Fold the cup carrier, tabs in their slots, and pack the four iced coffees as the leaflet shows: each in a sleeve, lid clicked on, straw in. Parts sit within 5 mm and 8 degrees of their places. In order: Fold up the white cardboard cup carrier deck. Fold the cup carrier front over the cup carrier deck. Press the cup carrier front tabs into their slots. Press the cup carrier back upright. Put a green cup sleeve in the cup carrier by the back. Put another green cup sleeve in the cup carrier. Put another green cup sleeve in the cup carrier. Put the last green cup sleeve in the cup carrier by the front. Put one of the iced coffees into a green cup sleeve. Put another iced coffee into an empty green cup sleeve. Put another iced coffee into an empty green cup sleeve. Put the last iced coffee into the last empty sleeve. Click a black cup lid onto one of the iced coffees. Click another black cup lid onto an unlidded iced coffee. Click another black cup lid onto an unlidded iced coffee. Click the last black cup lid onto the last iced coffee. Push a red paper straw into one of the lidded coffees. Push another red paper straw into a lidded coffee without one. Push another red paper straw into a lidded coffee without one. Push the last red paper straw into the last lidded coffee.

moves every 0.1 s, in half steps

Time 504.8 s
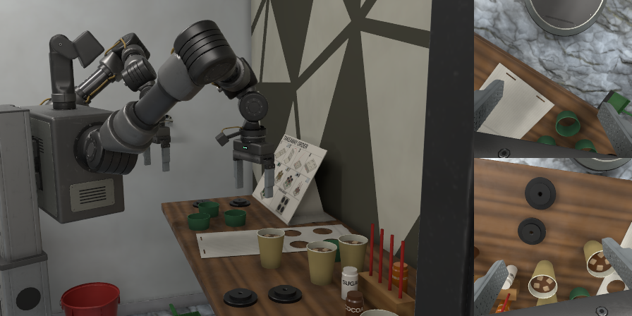C511 R509583576500600500441500581110e483496521 L436583653500600500441500581110e411495708

hold
R500496500 L500496500
R500488500e500488500 L500488500e500488500
R500476500e500476500 L500476500e500476500
R498464501e500464500 L498464501e500464500
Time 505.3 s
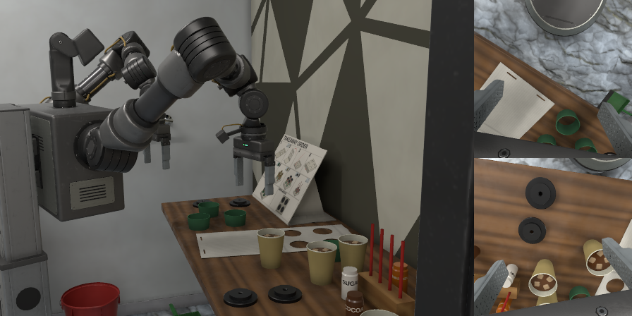C511 R509581576500600500441500581110e483494521 L437581653500600500441500581110e411492708

R498456501e498458501 L498456501e498458501
R500444500e496452500 L500446500e496450500
R500446500e496452500 L500446500e496450500
R500452500e497454499 L500450500e497452499
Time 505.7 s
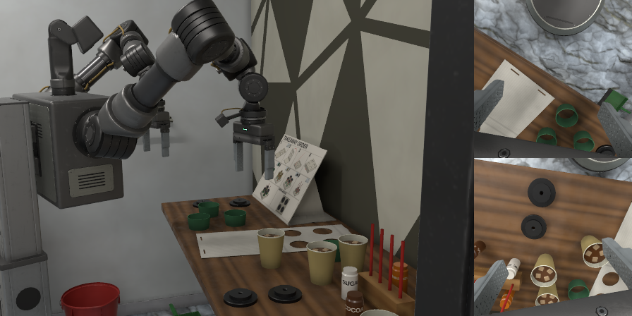C511 R509572576500600500441500581110e482484521 L437572653500600500441500581110e410483708

R499460498e502458499 L498460501e503460501
R500456500e500456500 L500458500e502458499
R500458500e500456500 L500458500e502458499
R498456501e500456500 L500456500e500454500
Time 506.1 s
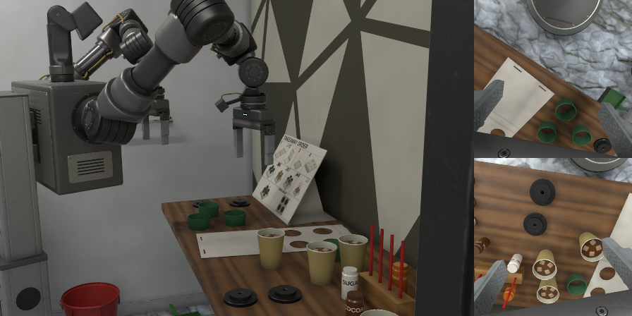C511 R509562576500600500441500581110e482475521 L437562653500600500441500581110e410474708

R497456499e500456500 L498456501e500456500
R500456500e500458500 L498458501e500456500
R500456500e500456500 L500456500e500456500
R500456500e500456500 L500456500e502456499
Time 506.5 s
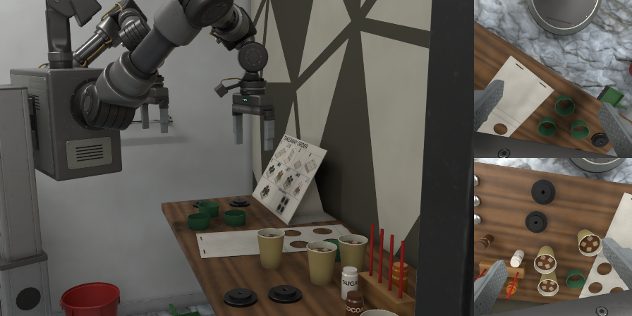C511 R508554576500600500441500581110e482467521 L436554653500600500441500581110e410465708

R500458500e500456500 L500456500e503456501
R500456500e503456501 L500456500e502456499
R498454501e500456500 L500454500e500454500
R498454501e500456500 L498456501e500456500
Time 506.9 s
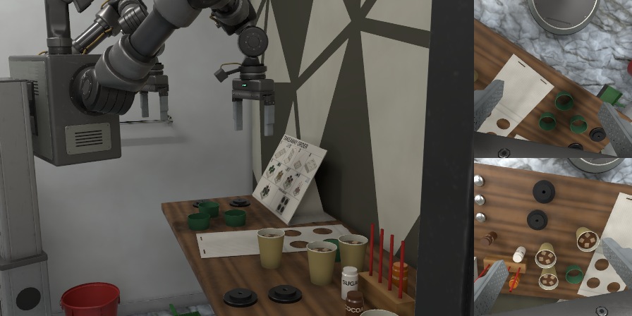C511 R509544576500600500441500581110e482458521 L437544653500600500441500581110e410456707

R500456500e500456500 L498456501e500456500
R500462500e503458501 L500462500e503460501
R500470500e506464501 L500470500e507464500
R500484500e504478500 L500484500e507480500
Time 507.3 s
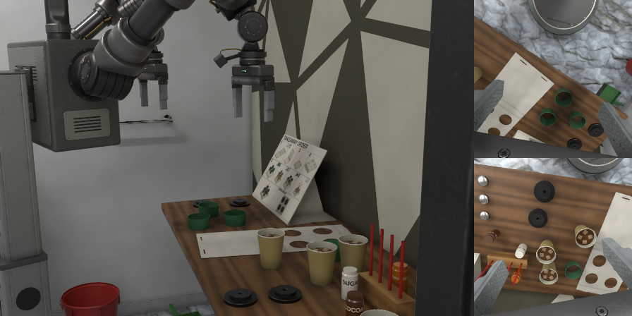C511 R508536576500600500441500581110e482449521 L436536653500600500441500581110e411448708

hold
hold
hold
hold
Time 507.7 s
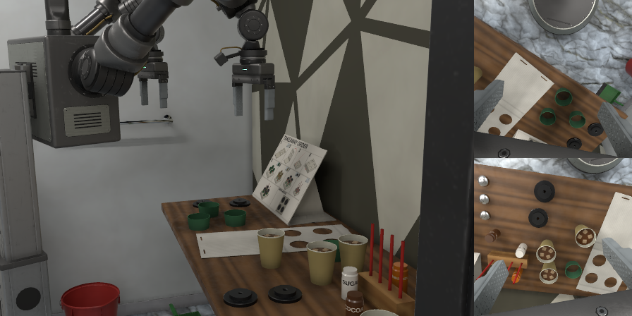C511 R509536576500600500441500581110e483448521 L437535653500600500441500581110e411447708

hold
hold
hold
R501500494
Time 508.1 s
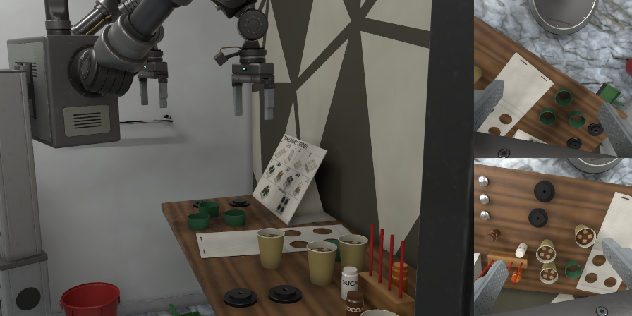C511 R509536576500600500441500581110e483448521 L437535653500600500441500581110e411447708

R503502489502502499500
R503502482504502500500
R504504476507502500500e487514468
R504510469507502500500e485516465
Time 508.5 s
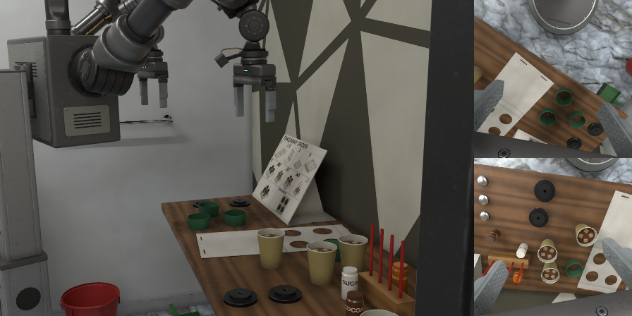C511 R509536572500600504442497582110e481451516 L437535653500600500441500581110e411447708

R505514466507504500500e483522458
R504518465509504499500e483530454
R502522466510502501500e481536451
R499528465513500501500e481546448
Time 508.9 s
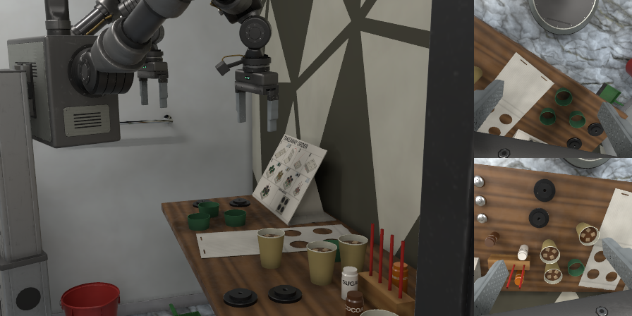C511 R510540565500600509444492582110e478456507 L437535653500600500441500581110e411447708

R496536467514498503500e485556446
R495542473514498503500e488562446
R490550480515494502500e489568453
R489556490517492504500e494576457
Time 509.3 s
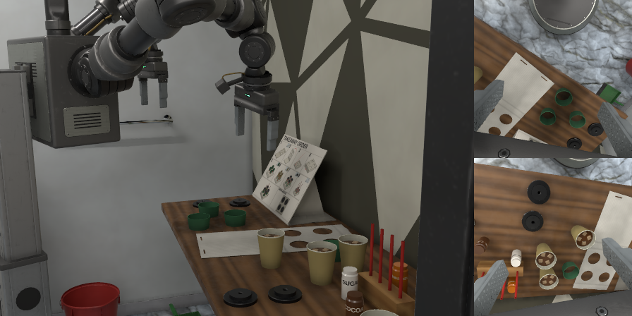C511 R509550559497598522442481579110e475469496 L437535653500600500441500581110e411447708

R485560502518488505500e500582462
R482564516518484505500e508588471
R479566530518480503500e513588483
R477566543518476503500e522592493
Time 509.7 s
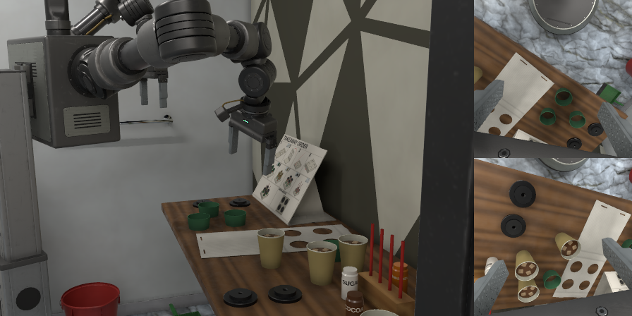C511 R505563563491594533434469568110e476487490 L437535653500600500441500581110e411447708

R475562554518472503500e529592505
R474558564517466501500e538586519
R470556573516462499500
R471550577512460497500e552572541
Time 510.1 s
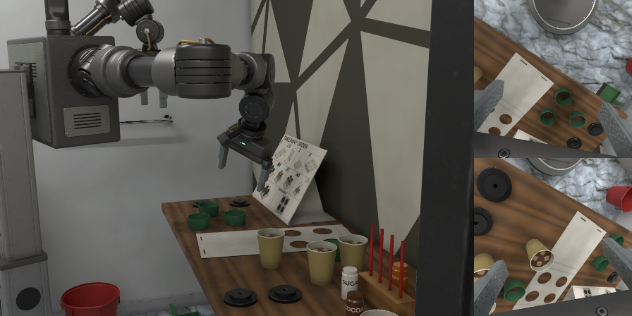C511 R500575577481589541420462546110e483504493 L437535653500600500441500581110e411447708

R470540580511458495500e555562550
R471534582509454492500e560544562
R472528576507452489500e558528565
R475522570506450487500e560512573
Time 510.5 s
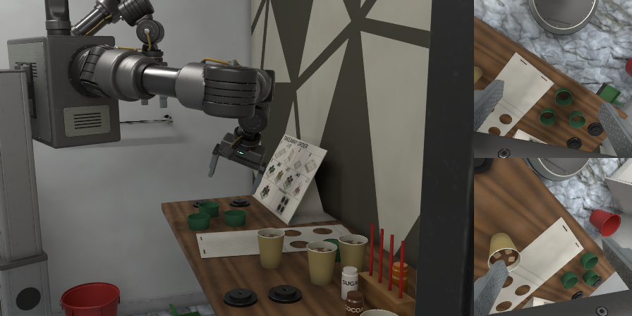C511 R494582592473588539407465515110e495514505 L437535653500600500441500581110e411447708

R477518562502450485500e558502577
R484514553501452483500e553492577
R489510542497452481500e549478578
R497506533494454480500e543470577
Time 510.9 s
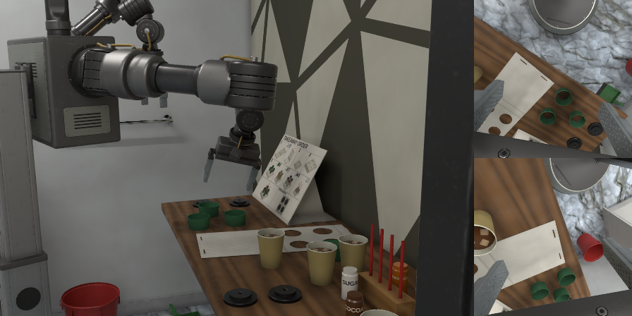C511 R491584602472591530404475486110e506513521 L437535653500600500441500581110e411447708

R504504526493456478500e536458572
R509500518491460478500e532456570
R515498509491462478500e523448563
R521494503489466479500e520448554
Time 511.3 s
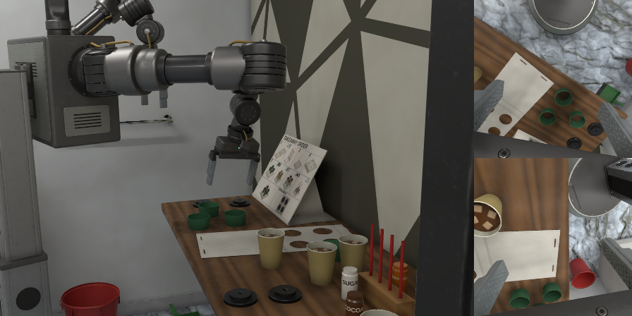C511 R494585606481597516410489457110e512504535 L437535653500600500441500581110e411447708

R525490498489470479500e513446551
R526490496487474480500e509448549
R526490493488476481500e505452542
R525488491489480483500e502458534
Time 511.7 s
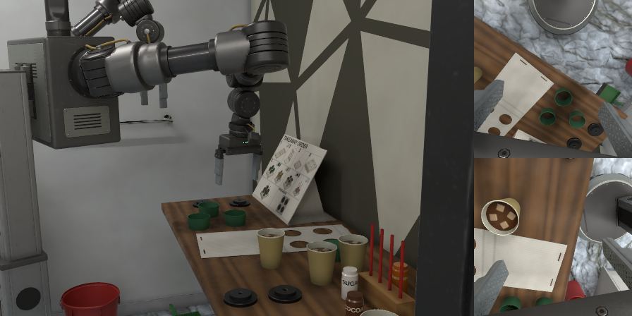C511 R499583605492599506419497442110e514494544 L437535653500600500441500581110e411447708

R524486492491484486500e500460526
R519490493493488488500e499468522
R516492495495490492500e498474515 L499500498
R511494495496494493500
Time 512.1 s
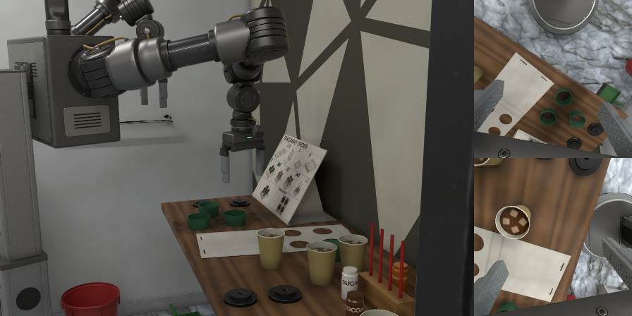C511 R503581603499600501424500435110e514487548 L436535653500600500441500581110e411447708

R505496497
hold
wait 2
R500500500500498500500
L501500502500498500500
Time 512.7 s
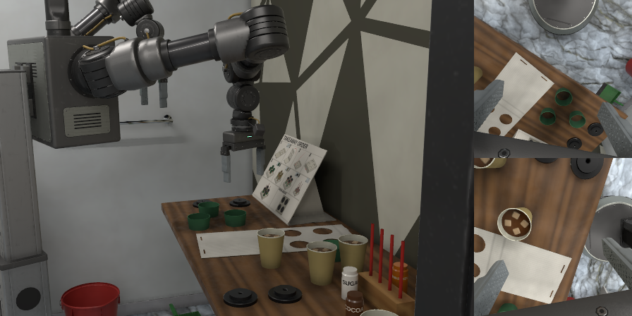C511 R503581603500600500424500434110e514486549 L436535653500600500441500581110e411447708

L503502501500492500500
L506502501498484501500
L509504504497476499500
L515506505497468499500
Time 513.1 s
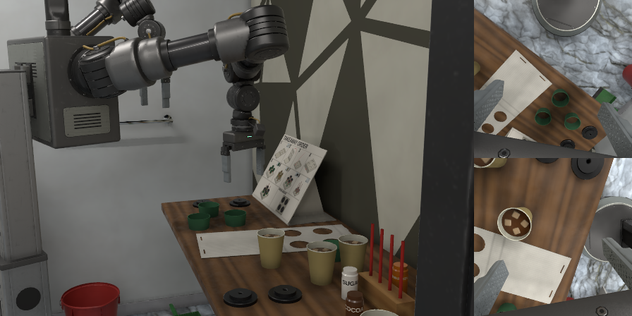C511 R503581603500600500425500434110e514486549 L438536653500600499433500575110e412448708

L518508505498462501500e505506504
L519508507497454502500e505506504
L521510508497448502500e505510508
L524512508496440500500e506516510
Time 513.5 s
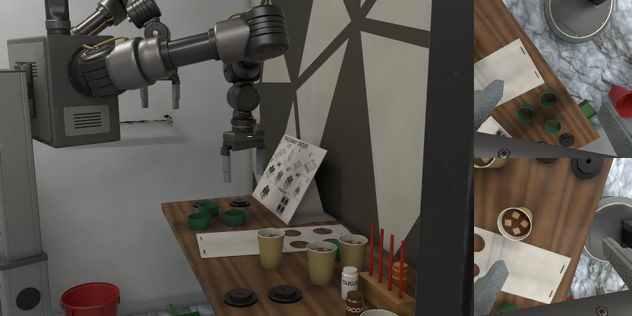C511 R503581603500600500425500434110e514486549 L442537654499600497413501550110e413450710

L529514512497434502500e509518511
L531514516497428502500e509520511
L532518518495424503500e509520511
L533520519496420505500e509522514
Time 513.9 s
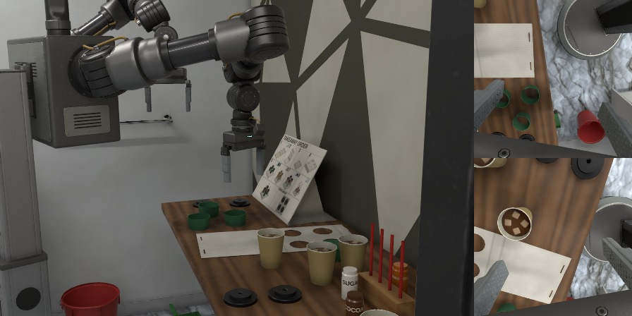C511 R503581603500600500425500434110e514486549 L448541657500600494400500502110e415454712

L535522523496414505500e510524512
L538524526499408506500e510526512
L537528529497406507500e510526512
L536530531497404507500e510526515
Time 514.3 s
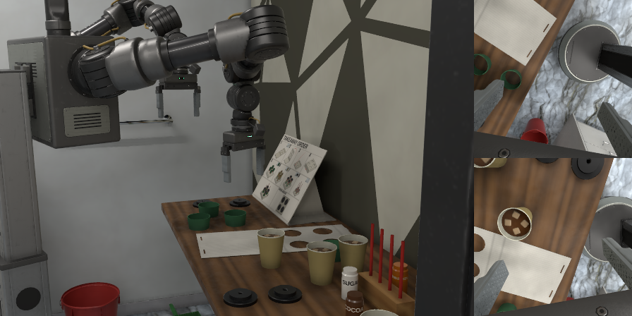C511 R503581603500600500425500434110e514486549 L455546662499600492418495443110e417459714

L536530534499402506500e510528515
L535532537500400507500e510530512
L534536540500398507500e509530514
L533536541500400507500e507528515
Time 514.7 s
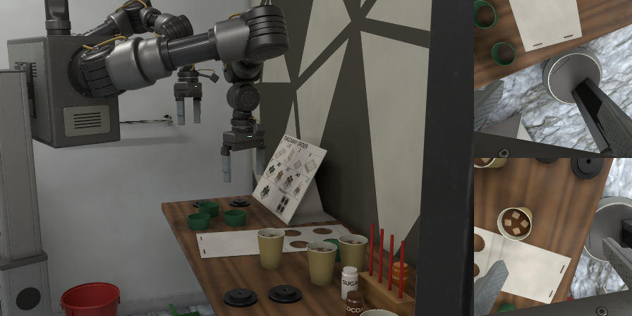C511 R503581603500600500425500434110e514486549 L463552670500600491475491404110e419465717

L530536545500400507500e507530515
L530538547500398507500e507530515
L527540547500400507500e506530513
L523540547501402506500e508530509
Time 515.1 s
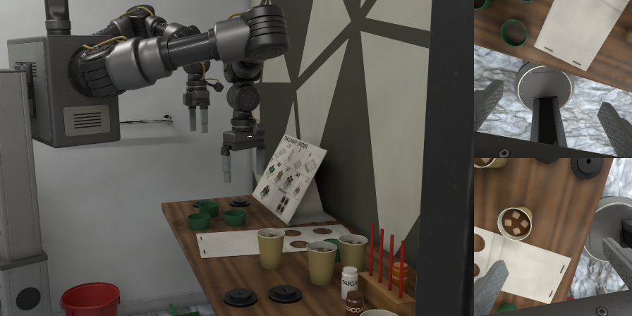C511 R503580603500600500425500434110e514486549 L469560679501600491544491411110e420471720

L520538547503406508500e506530510
L519538549503408508500e506528510
L515538547503412505500e505526508
L513536546505418504500e502524511
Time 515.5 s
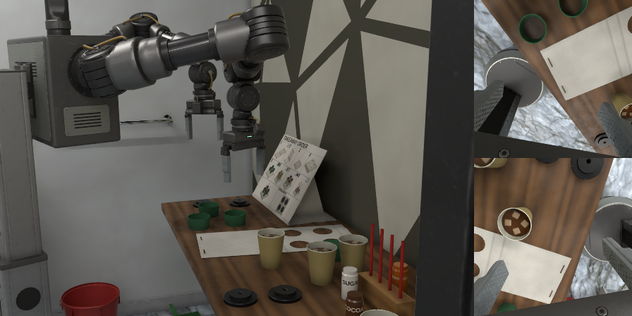C511 R503580603500600500425500434110e514486549 L473567687501600493586496449110e422477722

L509534544503422505500e503524508
L508532542502428503500e503522508
L507530538504434502500e503522508
L506528536504440502500e503520505
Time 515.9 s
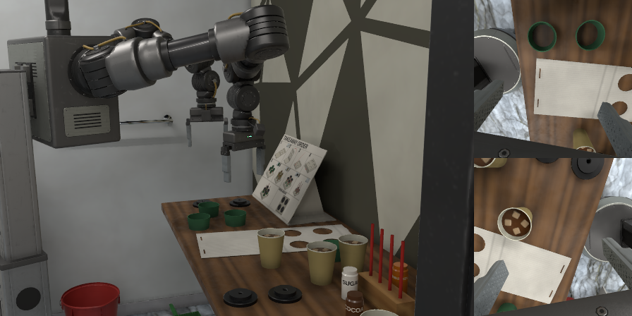C511 R503580603500600500425500434110e514486549 L475575697501600496600499506110e422482724

L504524533504448502500e502516503
L501522528504454502500e500514504
L500518523503460501500e500512504
L501514521503468501500
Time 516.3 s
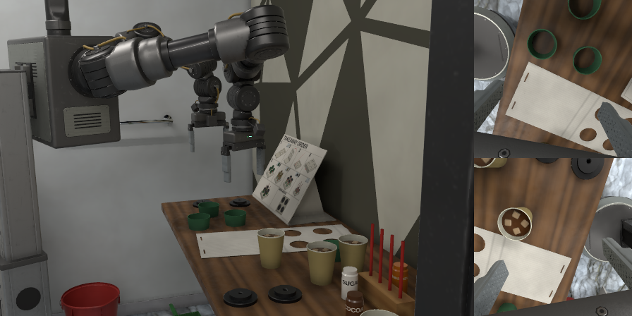C511 R503581603500600500425500434110e514486549 L475580703500600499592500539110e422485725

L499510517503476501500
L500508512503484501500
L499504506502490499500
L501502502500496500500
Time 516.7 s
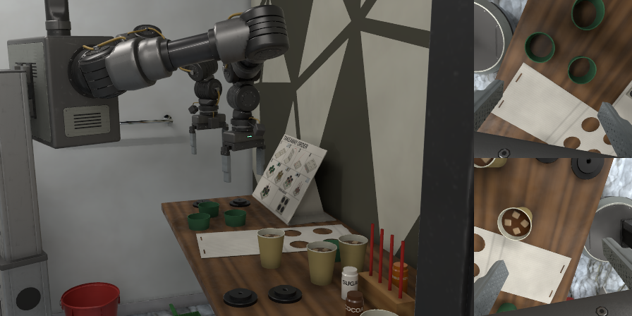C511 R503580603500600500425500434110e514486549 L476581706500600500586500551110e422487725

L500500500
hold
hold
hold
B507500494
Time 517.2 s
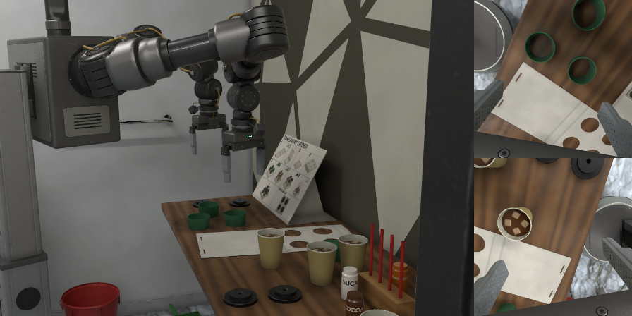C511 R503581603500600500425500434110e514486549 L476581706500600500586500551110e423487725

B518500484
B530499472
R508506502 B542499461
L512506500 B551498454
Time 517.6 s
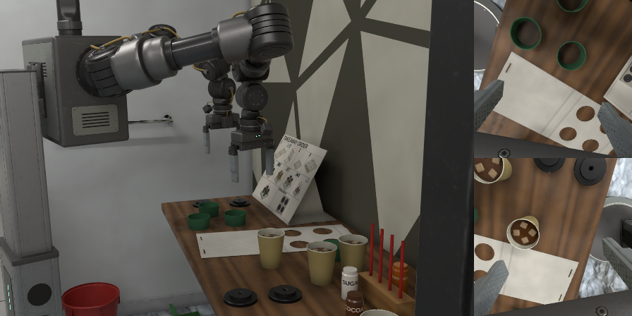C511 R511580599501600500420501440110e519486545 L491581704500600500589500545110e441487727

R506504499 B558497448
B561497444
R500500496500502500500 B561497445
R496498498 B560497445
